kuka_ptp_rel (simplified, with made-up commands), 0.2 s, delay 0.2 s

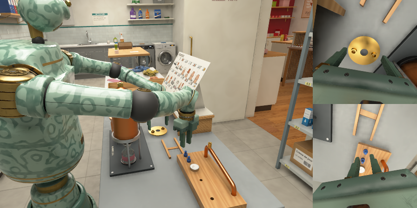R joints 87 8 -96 56 113 -93 -42, 580 -60 106, -1 0 -100, 87 50 0, 29. L joints 77 39 -92 82 101 -87 -1, 523 240 47, 0 0 -100, -95 -30 0, 102. Torso joints 320. Base. Camera 311 -769 582, 19 91 -36, 98 -21 -3

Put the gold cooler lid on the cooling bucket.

R: PTP_REL {A1 0.00, A2 0.06, A3 0.01, A4 0.07, A5 -0.01, A6 0.02, A7 0.00}
L: PTP_REL {A1 -1.24, A2 -0.69, A3 0.07, A4 -1.53, A5 -1.12, A6 1.29, A7 -1.07}
